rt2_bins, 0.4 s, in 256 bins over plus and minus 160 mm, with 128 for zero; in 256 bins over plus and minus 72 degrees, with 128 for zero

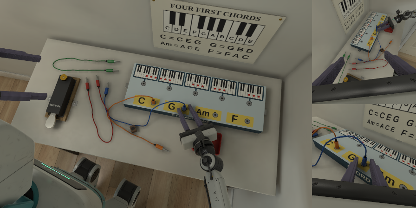R 553 -240 62, 65 63 -42, 70 -72 1, 36. L 364 190 337, 50 -55 -67, -71 -70 5, 128. Base. Camera 246 -295 994, 28 18 -94, 45 -89 -3

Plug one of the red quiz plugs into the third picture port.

0 94 117 175 106 117 143 183 128 128 128 128 128 128 0 128 128 128
